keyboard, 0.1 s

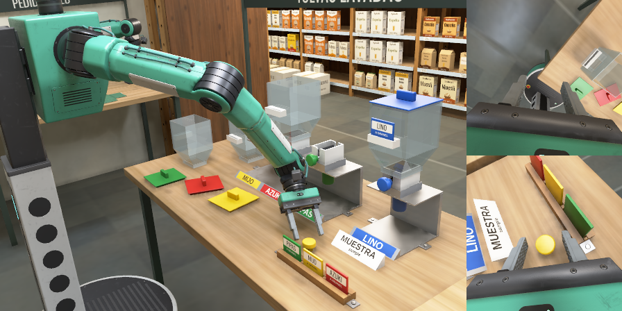R 155 660 1072, 15 71 -69, -98 0 -21, 60. L -438 350 1922, 0 100 1, 86 1 -50, 60. Base. Camera 710, -3 36 93, 100 8 0

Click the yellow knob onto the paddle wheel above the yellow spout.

R> f7
